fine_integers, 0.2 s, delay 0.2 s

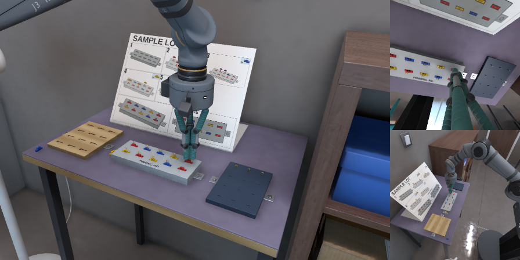R 650 -158 46, 0 0 -100, 87 -50 0, 2. Base. Camera 84 -426 441, 81 36 -46, 43 -90 4
65017,-15789,4601,27148,15718,23,224,0,0,0

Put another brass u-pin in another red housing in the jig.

64984,-15789,4112,27150,15715,31,0,0,-1,0
